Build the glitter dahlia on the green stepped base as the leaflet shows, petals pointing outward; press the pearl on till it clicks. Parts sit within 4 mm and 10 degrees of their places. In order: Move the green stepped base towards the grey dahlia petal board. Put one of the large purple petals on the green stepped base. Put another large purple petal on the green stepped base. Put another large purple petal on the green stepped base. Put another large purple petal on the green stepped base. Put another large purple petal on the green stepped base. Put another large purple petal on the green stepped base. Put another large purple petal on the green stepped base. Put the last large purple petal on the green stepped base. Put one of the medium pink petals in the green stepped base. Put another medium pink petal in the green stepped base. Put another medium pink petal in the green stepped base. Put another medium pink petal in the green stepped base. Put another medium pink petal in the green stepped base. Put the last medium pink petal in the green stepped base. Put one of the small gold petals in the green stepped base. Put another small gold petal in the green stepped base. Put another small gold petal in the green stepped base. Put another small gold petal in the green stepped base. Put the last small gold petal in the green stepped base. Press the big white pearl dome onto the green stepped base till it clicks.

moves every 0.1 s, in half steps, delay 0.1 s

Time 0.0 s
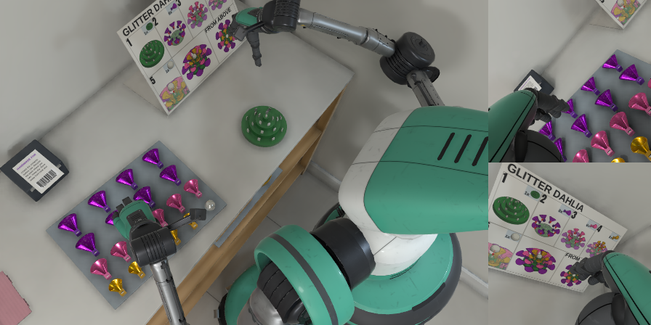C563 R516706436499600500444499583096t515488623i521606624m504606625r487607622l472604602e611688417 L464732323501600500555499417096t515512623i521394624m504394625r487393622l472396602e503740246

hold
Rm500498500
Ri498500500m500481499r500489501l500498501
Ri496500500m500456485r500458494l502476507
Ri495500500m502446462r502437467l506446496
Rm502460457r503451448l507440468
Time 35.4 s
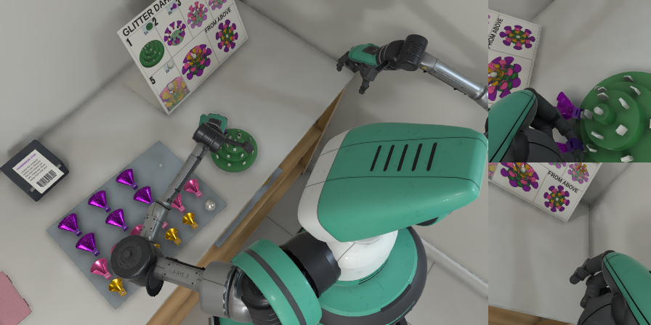C563 R590726431501600500440500580052t515501625i515592626m506543574r490540566l478539559e680707385 L500775405489599502479500402002t515465624i516441625m507455563r490458556l478458551e461733304

L502516499
L500510500
hold
hold
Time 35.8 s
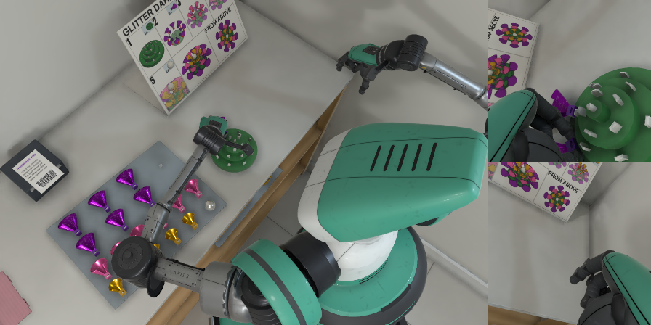C563 R590726430501600500440500580052t515501625i515592626m506543574r490540566l478539559e680707385 L500777405489599502479500402002t515465624i516441625m507455563r490457556l478458551e461734304

Lt501494498i500506498
Lt500499500i500500501
Lt500501500i500499500
Lt500501500i500498500
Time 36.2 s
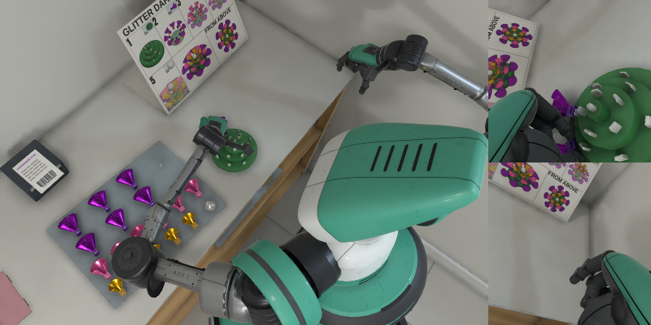C563 R590726430501600500440500580052t515501625i515592626m506543574r490540566l478539559e680707385 L500777405489599503479500402004t515467625i516441626m507455563r490457556l478458551e461734304

Lt500502500i500497500
Lt501502500i500497500
Lt500506500i499494500m500500502r500501502l500502503
Lt500506500i499493500m500501507r500502506l500501503
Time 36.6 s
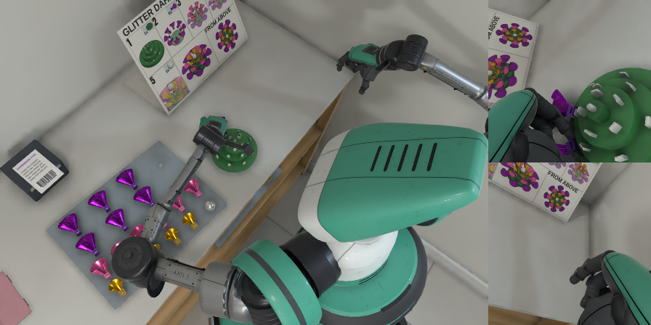C563 R590726430501600500440500580052t515501625i515592626m506543574r490540566l478539559e680707385 L500777405489599503479500402007t515468624i516438625m507455564r490458557l478458551e462734304

Lt500507500i499493500m499500505r500500505l501502506
Lm499500503r500501503l500500503
L499496498t501504500m500500502r500500502l500500503
L499486498t501499500i500499500m500501506r500501504l501501503
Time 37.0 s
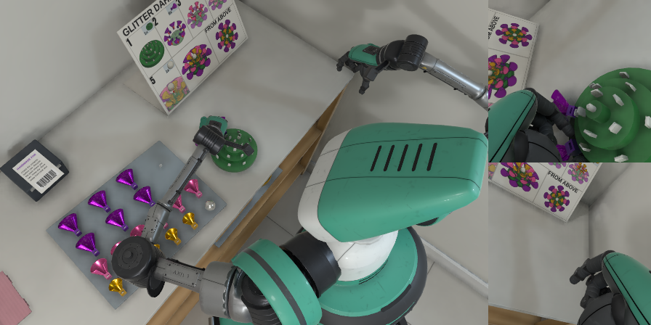C563 R590726430501600500440500580052t515501625i515592626m506543574r490540566l478539559e680707385 L500777405490599502479500402016t515474624i515432625m506456569r490459562l478460556e462734304

L500468500t501493499i501506499m500501504r500501503l501501502
L500450500t500488498i501511498m500500499r500500499l501500499e494474505
L498440496t500500501i500500501m500500501r500500501l500500501
L492436493500502500500t500502501i500498501
